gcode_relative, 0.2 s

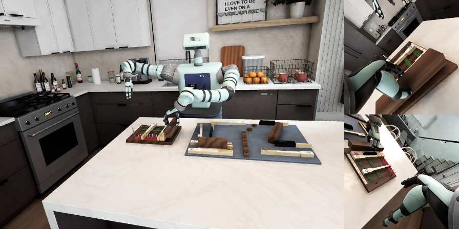R 408 -392 1121, 0 0 -100, 97 25 0, 81, tips 13 -10 103, 20 89 104, 5 90 105. L 554 -74 989, -3 -2 -100, -3 100 -2, 31, tips 13 -18 104, 20 -61 106, 5 -61 105. Base. Camera 1667 286 1450, -90 -29 -33, -28 96 -8

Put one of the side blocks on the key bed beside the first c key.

T2 G91 G1 X-0.2 Y0.3 Z-7.0 A0.0 B0.0 C0.0 S16.1
